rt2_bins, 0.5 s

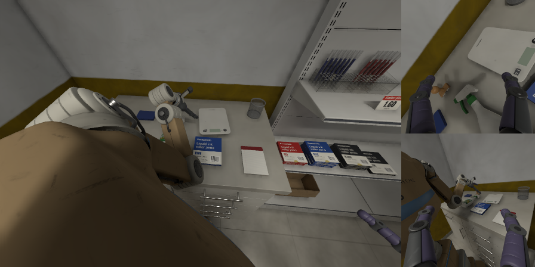R 285 -106 286, -1 100 -7, 96 -2 -29, 126, tips 0 -74 146, 0 74 147. L 379 542 144, 65 33 -69, 1 -90 -43, 126, tips 0 75 146, 0 -74 147. Camera 66 59 585, 42 51 -75, 77 -64 0

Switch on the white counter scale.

0 128 128 128 128 128 128 0 128 128 128 128 128 128 135 97 96 105 140 147 0 128 128 128 128 128 128
